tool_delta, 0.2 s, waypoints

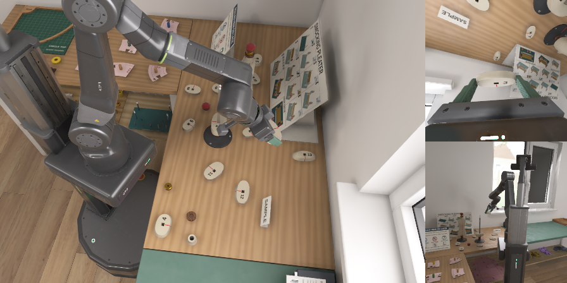R 179 800 558, 53 82 21, -37 0 93, 87. Base. Camera 1096, 1 84 54, 100 -1 0

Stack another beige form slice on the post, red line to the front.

R502526488480499473489 B500500500
